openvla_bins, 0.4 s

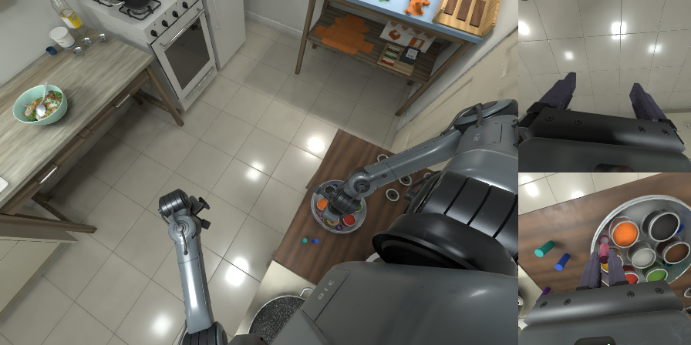R 273 164 840, 0 37 93, 54 -79 31, 17. L -240 165 784, 0 36 93, -69 67 -26, 94. Base. Camera 940, 0 -36 -93

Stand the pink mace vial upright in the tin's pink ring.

128 134 143 128 127 129 33 128 128 128 128 128 128 255 128 128 128
